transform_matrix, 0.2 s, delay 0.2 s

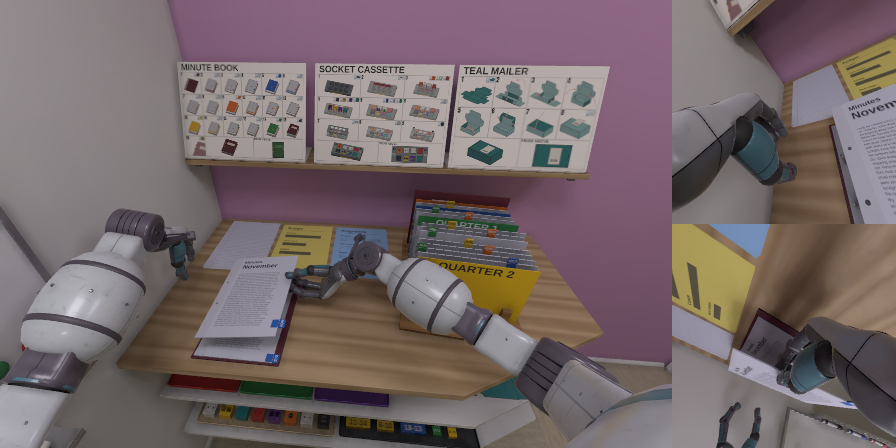R 760 -203 111, 52 85 6, -3 9 -100, 0, tips 21 50 153, 33 67 154, 9 68 154. L 896 64 157, 6 -2 -100, -98 20 -6, 52, tips 21 -22 153, 30 -94 154, 6 -95 154. Base. Head -26 34. Camera 125 -39 735, 75 -36 -56, -44 -90 0
right matrix: 0.853 -0.030 0.520 0.760 -0.516 0.090 0.852 -0.203 -0.072 -0.996 0.061 0.111; gripper: 0.000; thumb: 0.021 0.050 0.153; index: 0.033 0.067 0.154; middle: 0.009 0.068 0.154
left matrix: -0.196 -0.979 0.056 0.896 -0.980 0.196 -0.016 0.064 0.005 -0.058 -0.998 0.157; gripper: 0.052; thumb: 0.021 -0.022 0.153; index: 0.030 -0.094 0.154; middle: 0.006 -0.095 0.154
base: 0.000 0.000 0.000
head: -0.452 0.593

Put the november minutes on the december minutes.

right matrix: 0.848 -0.009 0.530 0.766 -0.525 0.116 0.843 -0.185 -0.069 -0.993 0.094 0.091; thumb: 0.025 0.076 0.141; index: 0.031 0.055 0.149; middle: 0.008 0.056 0.148
left matrix: -0.198 -0.979 0.055 0.896 -0.980 0.198 -0.017 0.064 0.006 -0.057 -0.998 0.157; middle: 0.006 -0.094 0.154
